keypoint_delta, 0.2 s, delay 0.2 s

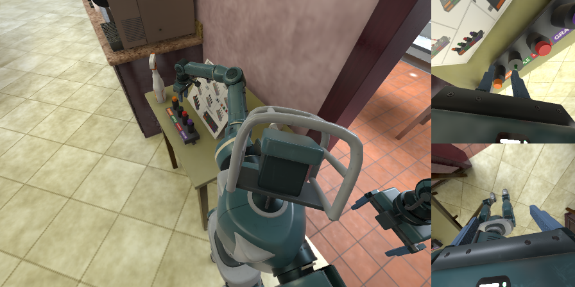R 416 548 157, -1 100 0, 30 0 -95, 110. L -179 746 932, -11 99 10, -53 3 -85, 36. Base. Camera 907, 1 78 62, 100 -1 0

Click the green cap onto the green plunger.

R500500500 L574497441516502487499501496
